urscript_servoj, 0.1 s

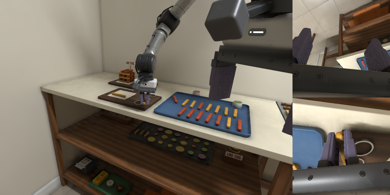R joints 20 45 -65 89 42 -61 -8, 358 -300 58, 0 0 -100, 80 -60 0, 13. L joints 29 36 -44 104 46 -100 44, 461 229 265, 0 0 -100, 0 -100 0, 94. Torso joints 671. Base. Camera 680 353 346, -42 -84 -35, -90 44 4
servoj([0.3492, 0.7894, -1.1408, 1.5495, 0.7312, -1.0707, -0.1329]) # right
rq_move(220) # right
servoj([0.5074, 0.6361, -0.7648, 1.8227, 0.8060, -1.7381, 0.7720]) # left
rq_move(0) # left
set_torso([0.671])
set_base([0.000, 0.000, 0.0000])

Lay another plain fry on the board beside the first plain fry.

servoj([0.3756, 0.8400, -1.1723, 1.5298, 0.7933, -1.0211, -0.3392]) # right
rq_move(227) # right
set_base([0.000, 0.000, 0.0002])
